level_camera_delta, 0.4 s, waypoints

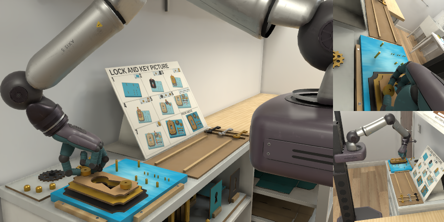R -182 302 673, 1 100 0, 93 -1 36, 8, tips 17 30 106, 18 62 108, 7 45 63, -10 43 56, -22 42 51. Base. Camera 346, 0 22 98, 100 0 0

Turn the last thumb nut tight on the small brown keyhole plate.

R500500500500544501492t503510494i502490495m500500500r500500500l500500500 B500500500
